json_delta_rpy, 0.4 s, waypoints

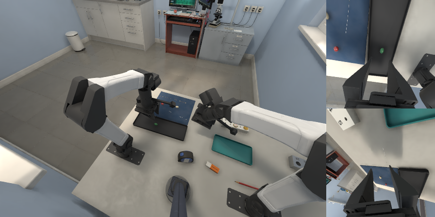R 345 -46 84, 42 27 -87, -91 12 -40, 45. L 270 218 87, 1 -1 -100, -100 1 -1, 45. Camera -89 29 641, 59 24 -77, 38 -93 0

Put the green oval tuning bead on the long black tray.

{"right": {"position": {"x": -5.2, "y": -2.9, "z": 12.4}, "rotation": {"roll": -0.3, "pitch": 0.4, "yaw": 0.0}}, "left": {"position": {"x": -1.5, "y": 0.2, "z": 13.3}, "rotation": {"roll": 0.1, "pitch": 0.5, "yaw": 0.0}}}
